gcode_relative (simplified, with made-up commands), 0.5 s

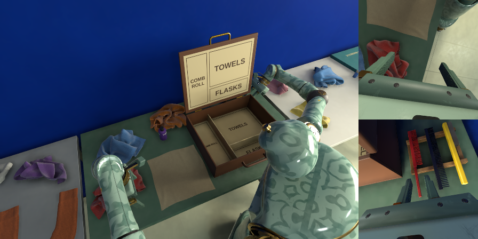R 442 -584 26, 38 53 -76, 82 -58 0, 30. L 579 275 176, -16 -16 -97, -82 57 4, 110. Base. Camera 252 423 924, 39 -53 -75, -84 -55 -5

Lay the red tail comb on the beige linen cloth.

T1 G91 G1 X0.6 Y1.4 Z-6.1 A0.0 B0.0 C0.0 S20.3
